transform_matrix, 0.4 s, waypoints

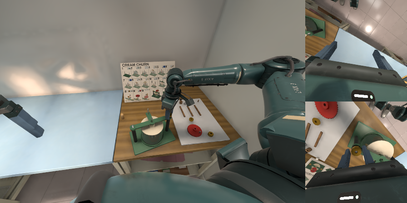R 394 -261 1012, 0 0 -100, -58 82 0, 36. L 338 214 1201, 0 0 -100, 0 100 0, 110. Base. Camera 106 -35 1409, 69 -31 -66, -42 -91 0
right matrix: -0.816 -0.578 0.001 0.394 -0.578 0.816 -0.001 -0.261 0.000 -0.002 -1.000 1.012; gripper: 0.036
left matrix: -1.000 -0.001 0.001 0.338 -0.001 1.000 -0.001 0.214 -0.001 -0.001 -1.000 1.201; gripper: 0.110
base: 0.000 0.000 0.000

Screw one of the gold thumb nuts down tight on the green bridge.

right matrix: -0.818 -0.576 0.000 0.394 -0.576 0.818 -0.002 -0.261 0.001 -0.001 -1.000 1.011; gripper: 0.000
